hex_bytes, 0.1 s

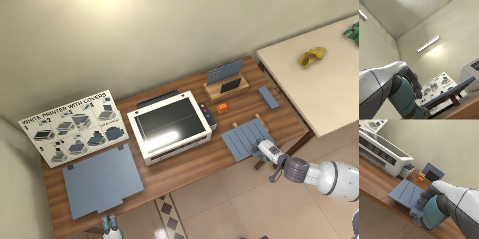R 376 1193 422, -9 98 20, -38 -22 90, 15, tips 21 41 153, 32 75 155, 6 77 155. L -327 1176 138, -37 27 89, 10 96 -24, 16, tips 21 -9 153, 29 -44 130, 7 -47 128. Base. Camera 1251, -1 89 46, 100 1 0

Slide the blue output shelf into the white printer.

9127B47F5800800800FE48087E980D7F780E80A800800800800800800800800800DE2800800800800800800800800800800800800
